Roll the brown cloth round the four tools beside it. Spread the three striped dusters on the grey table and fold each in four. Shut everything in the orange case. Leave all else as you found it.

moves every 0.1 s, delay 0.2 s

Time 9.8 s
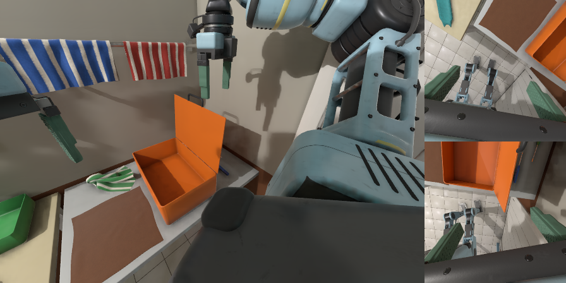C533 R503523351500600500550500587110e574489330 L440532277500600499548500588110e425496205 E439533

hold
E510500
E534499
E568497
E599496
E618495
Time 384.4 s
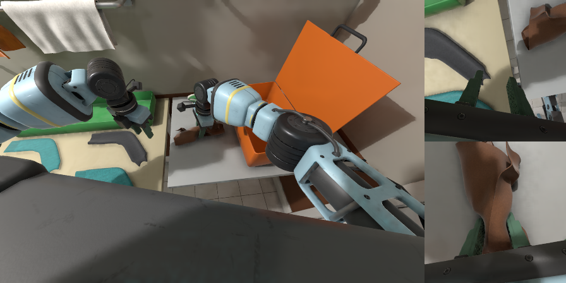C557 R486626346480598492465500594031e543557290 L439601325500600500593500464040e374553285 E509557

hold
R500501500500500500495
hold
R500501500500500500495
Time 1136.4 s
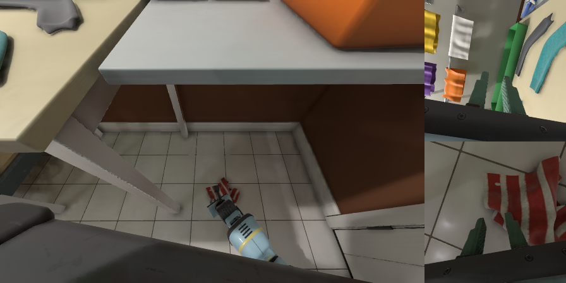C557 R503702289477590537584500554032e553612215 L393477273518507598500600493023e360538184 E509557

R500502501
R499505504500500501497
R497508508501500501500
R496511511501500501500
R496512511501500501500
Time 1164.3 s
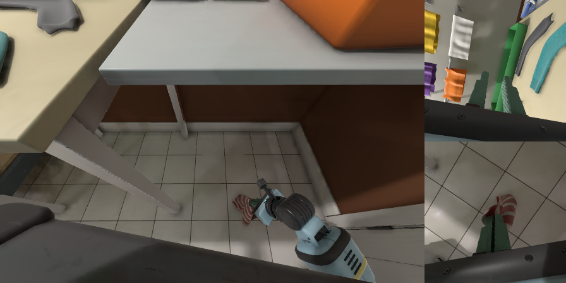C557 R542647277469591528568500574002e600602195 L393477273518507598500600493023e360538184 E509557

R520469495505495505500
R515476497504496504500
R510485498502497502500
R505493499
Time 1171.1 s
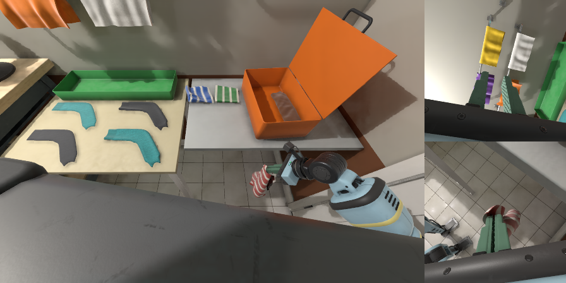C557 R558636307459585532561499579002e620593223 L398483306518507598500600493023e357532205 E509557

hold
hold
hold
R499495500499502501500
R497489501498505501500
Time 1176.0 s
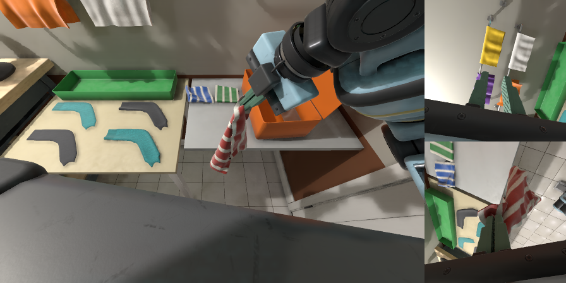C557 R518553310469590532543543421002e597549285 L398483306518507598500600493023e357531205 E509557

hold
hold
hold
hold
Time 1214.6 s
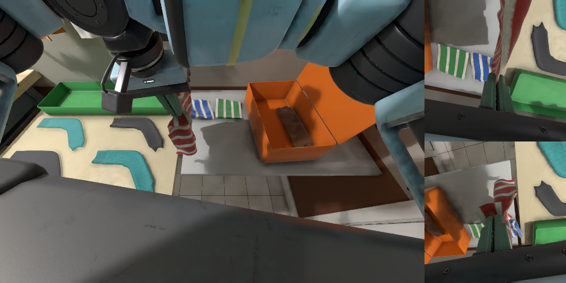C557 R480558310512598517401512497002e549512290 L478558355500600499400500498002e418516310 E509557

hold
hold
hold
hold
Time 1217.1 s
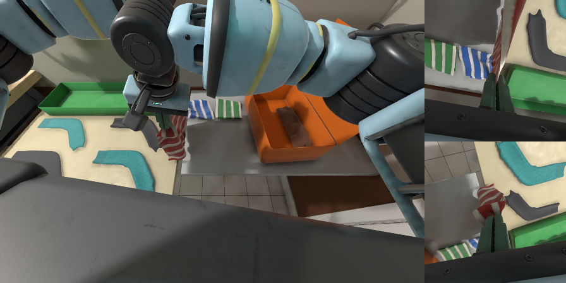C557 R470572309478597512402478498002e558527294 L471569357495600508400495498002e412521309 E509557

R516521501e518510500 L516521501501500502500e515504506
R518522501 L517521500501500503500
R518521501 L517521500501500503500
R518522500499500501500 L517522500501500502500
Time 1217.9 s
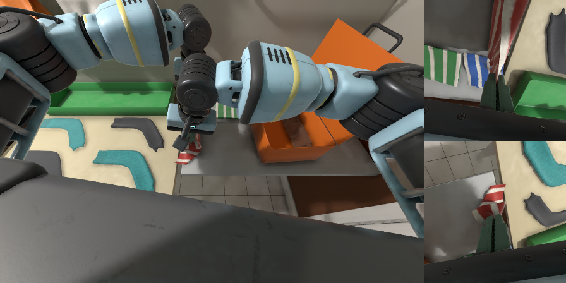C557 R484590310476597510403476498002e574538293 L484588358488599511401488498002e426528314 E509557

R520520501 L519519500
R521518500 L520519500501500499500
R522517501e520505494 L521517500501500498500
R524517501500500499500 L522516500500500497500
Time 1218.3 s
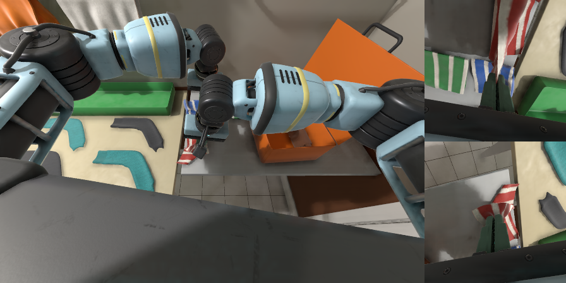C557 R492599310476597510403476498002e582543291 L492597358487598512401487498002e434533315 E509557

R524515501500500498500 L523514501500500496500
R524515500 L523515501500500495500e516508500
R524515501500500498500 L523514500501500495500
R525516501500500497500 L523514500501500495500
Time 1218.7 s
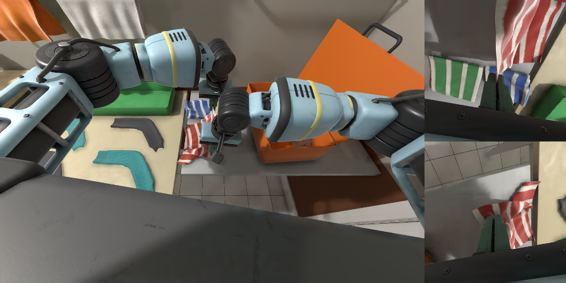C557 R502606310477597510403478498002e590545289 L502604358492599512400492498002e441538314 E509557

R523514501500500497500 L523514501500500495500
R522514501499500495500 L523515500500501494500
R522514501499500493500 L522514500500501494500
R520513500499500492500 L520513501501500494500
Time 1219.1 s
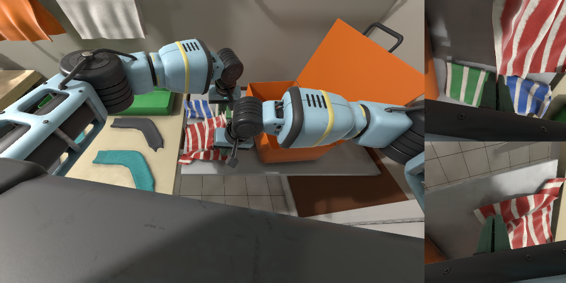C557 R513612311481598510402481498002e596547286 L512610358499599512400499498002e448542314 E509557

R519512500499500491500 L519513501501500493500
R517511501499500491500 L518513501500500493500
R515510501499500492500 L516512500500500494500
R511509500498500494500e496497502 L513511500500500496500
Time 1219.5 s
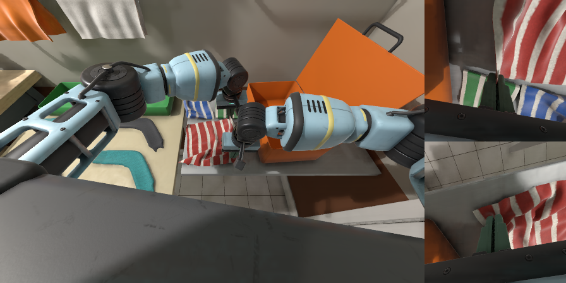C557 R521618311493599508400493498002e597547285 L521615358509599513400509498002e452548312 E509557

R508507500498500495500 L509509500500500497500
R505504500 L506506500
R503503500499500498500 L503504500
R502502500 L502502500
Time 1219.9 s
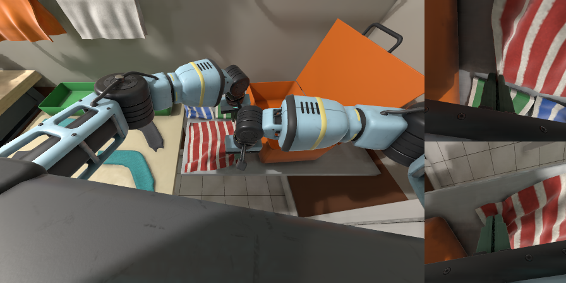C557 R526622311502600506400502498002e595547286 L526620358514598512401514498002e455551311 E509557

L501501500500500499500
hold
hold
hold
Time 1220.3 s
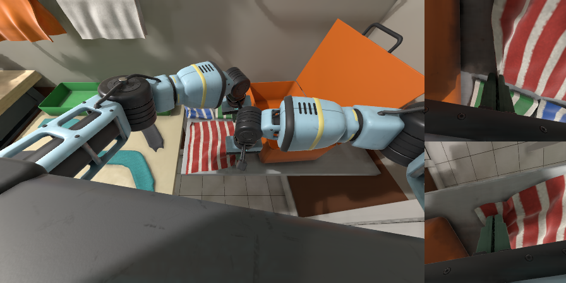C557 R526622311503600505400503498002e595547286 L526621358515598512401515498002e455551311 E509557

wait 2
R500500500500500500510 L500501500
R501501500500500500507 L500502500500500500510
R501503500500500499500 L501503500500500500507
R502504500500500498511 L502503500500500499505
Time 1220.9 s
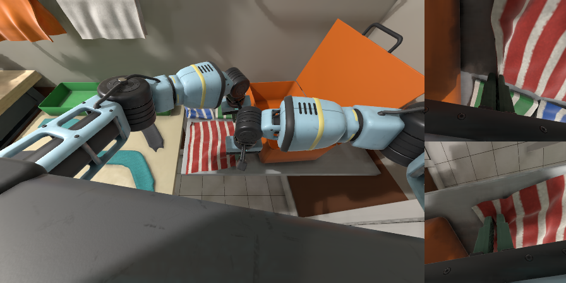C557 R527622311503600505400503498008e595547286 L526621358515598512401515498009e455551311 E509557

R502504500 L502503500
R503503499500500498525 L502502500500499498507
R504501499500500497500 L503500499500499497500
R504499500500499497535 L503499500500500497505
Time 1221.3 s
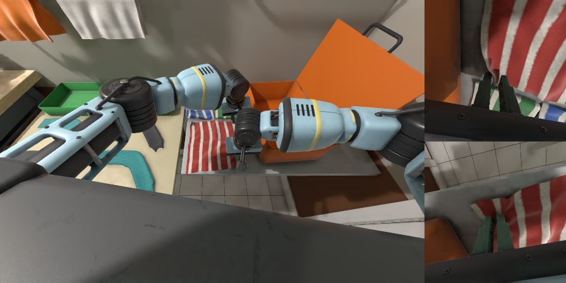C557 R528624311505600505400506498008e595548286 L527622358517598512401517498021e455552311 E509557

R503497500500499498500 L503496500500500497500
R503494499500500498512 L504493500500500498500
R503489498 L504490500e500492501
R503485498 L504487500500500499504
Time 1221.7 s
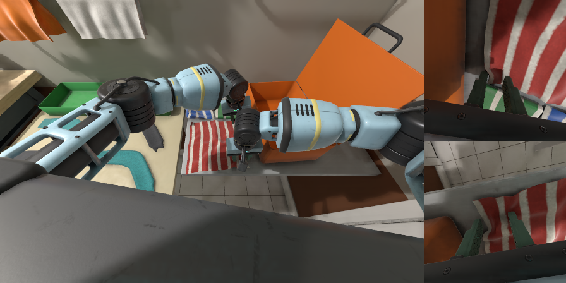C557 R529623311509599505400509497047e594546287 L529621358520597512402521497026e454552311 E509557

R502483498 L503485500500500500500
R499481497 L500484500
R495479496500500501500 L496481499499501502500
R491477494500500502495 L490478499498501504503
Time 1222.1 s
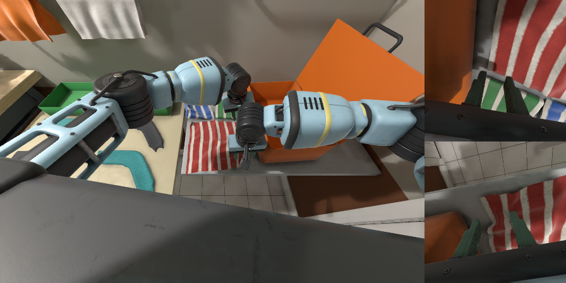C557 R530616309509599505400510497047e596543286 L530615358521597513402521497030e454548312 E509557

R486476492500500502500 L485477499498500505500
R482476492500500503492 L480477499497500506500
R478480492500500503500e489489505 L476482498496500507500
R475485492500500503497 L474486498496500507500
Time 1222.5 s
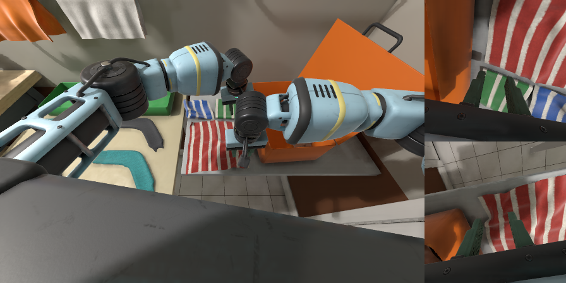C557 R524605307506600506400506497038e595538287 L524605358514599509401514498033e451543313 E509557

R473490493499500503500 L472491498495501507500e488489502
R473495494499500503500 L472496498495501507500
R478498495500500503500 L477498499496500506500
R486498497 L486499499497500504500
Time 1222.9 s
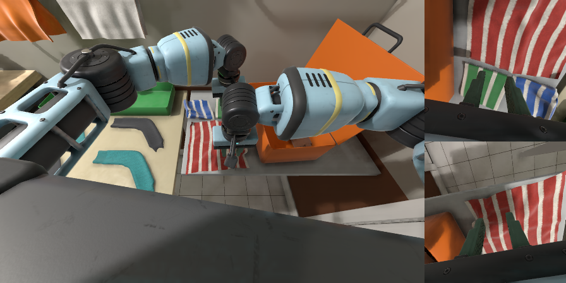C557 R513601304502600505400502497035e587536290 L512601357504600503400504498033e446538314 E509557

R494499498500500501500 L493499500
L498500500
R500500500
hold
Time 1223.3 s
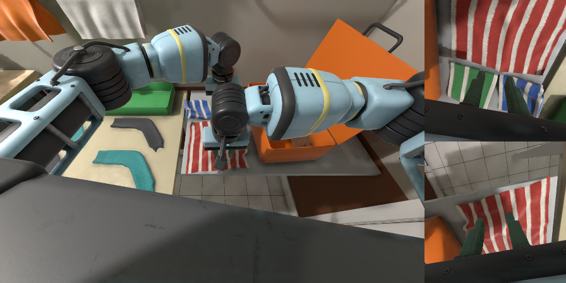C557 R509600303500600505400500497035e585537291 L508600357500600500400500498033e444538314 E509557

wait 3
R500502500 L495504499
R499503500 L489509497
R498505501499500500500 L481515496
R498507501 L476519496
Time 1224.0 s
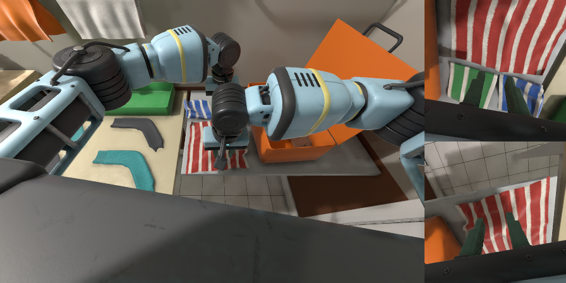C557 R509601303500600505400500497035e585537291 L507601356500600500400500498033e442539314 E509557

R498508501 L474521495
R499507501 L474521495
R499507501499500500500 L474521495e476506498
R499507501 L475521495
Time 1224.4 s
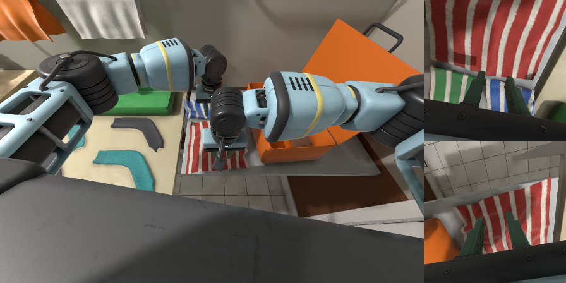C557 R509603303500600504400500497035e584539291 L497610354500600500400500498033e431543314 E509557

R499507501 L479519496
R499507501 L484518497
R499507501499500500500 L490516499
R499506500 L495514500
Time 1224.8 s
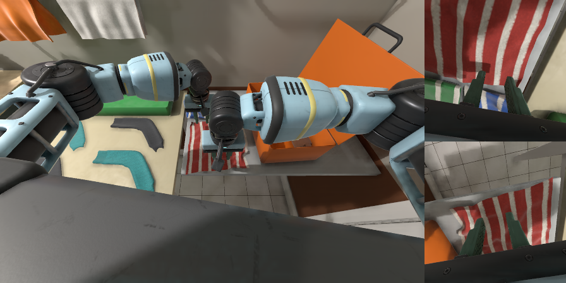C557 R508607304500600503400500497035e583541291 L487618352500600500400500498033e423546313 E509557

R499505500 L497512502
R499505500 L498511503
R499504501499500500500 L497508504
R499504501 L496504505
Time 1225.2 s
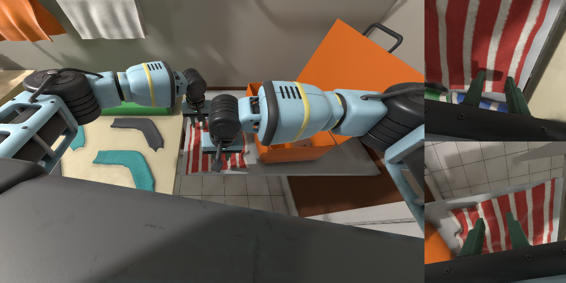C557 R508609304500600502400500497035e582543291 L484624352500600500400500498033e422549312 E509557

R499503501499500500500 L495501507
R500504500 L495501507
R500504500499500500500 L495502507
R499504500 L496502506
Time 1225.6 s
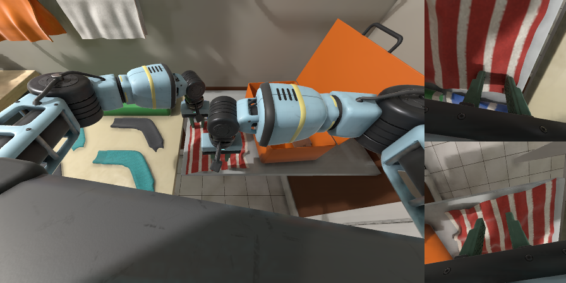C557 R507611304500600501400500497035e582544291 L483626355500600500400500498033e422550312 E509557

R499504500 L497501505
R500504501 L498501505
R500504501 L498501503
R500504500 L499500501
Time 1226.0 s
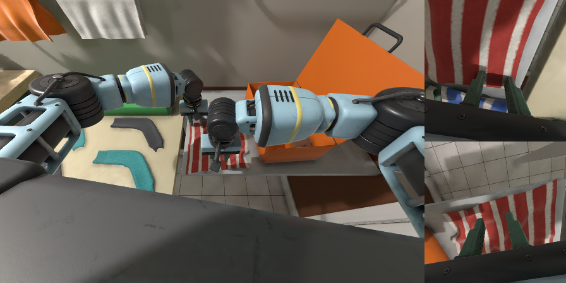C557 R507612304500600500400500497035e581545291 L481627357500600500400500498033e423551312 E509557

R500504500 L500497501
R500504501 L502494500
R500504501 L504489499
R499505500 L506485499e502489502
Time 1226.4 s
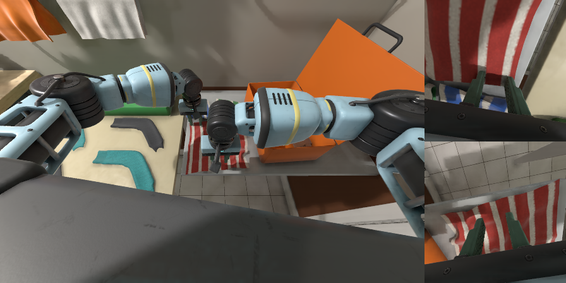C557 R507614304500600500400500497035e581546291 L481626358500600500400500498033e423550312 E509557

R499505500 L508484500
R499505500 L512487499
R500506500 L520492500
R500506500e499500500 L528495501
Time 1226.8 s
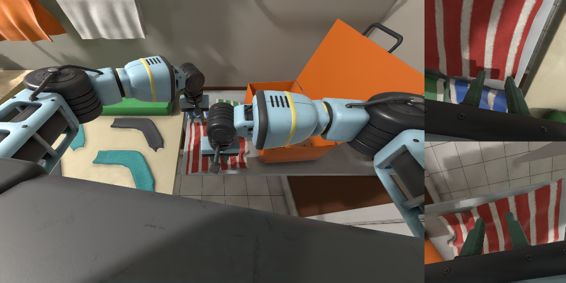C557 R507616305500600500400500497035e581547291 L484620358500600500400500498033e425547313 E509557

R500506501 L533498500
R500506501 L533499500
R499507500 L529501500
R499506501 L524503500
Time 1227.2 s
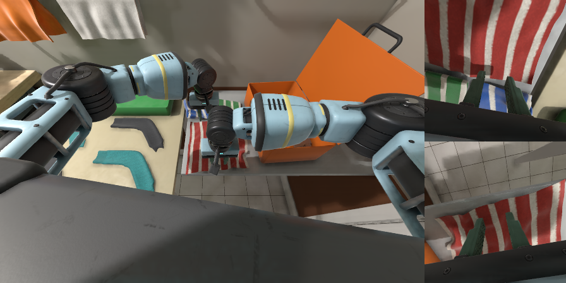C557 R507619305500600500400500497035e580548291 L496618358500600500400500498033e437547314 E509557

R500506500 L516507500
R500506500 L509511500
R500505500 L504510501
R500503500 L502507501
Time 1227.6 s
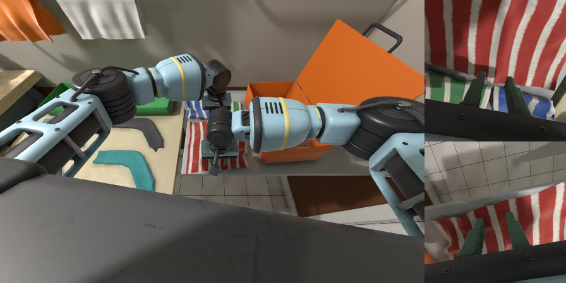C557 R507622305500600500400500497035e580550291 L505620358500600500400500498033e445550313 E509557

L501503500
R500501500
hold
hold
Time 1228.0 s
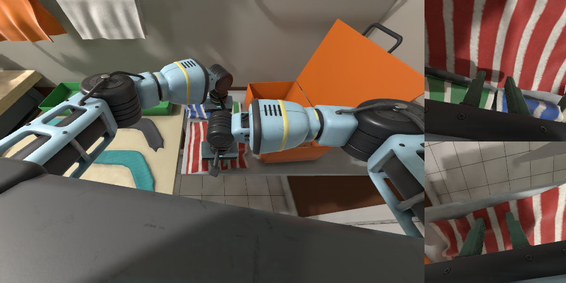C557 R507623305500600500400500497035e580550291 L506623358500600500400500498033e446551313 E509557

hold
L500501500
R500502499 L499503501
R500504499 L499504502
R500505499500501500500 L499505502
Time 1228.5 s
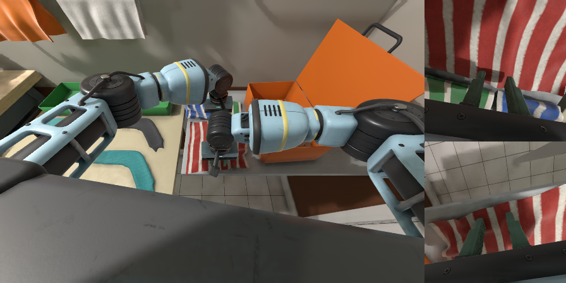C557 R506623305500600500400500497035e580550291 L505623358500600500400500498033e446551313 E509557

R500505499 L499505502
R499505499 L498505502
R499504499 L499504502
L499503502
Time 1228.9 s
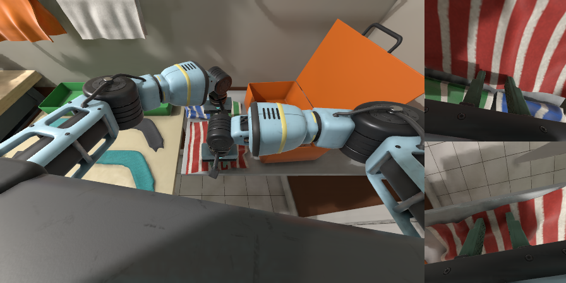C557 R506625304500600500400500498035e579552291 L505626359500600500400500498033e447552312 E509557

hold
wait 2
R500501500
R500502500 L500502500
R500503500 L500503500
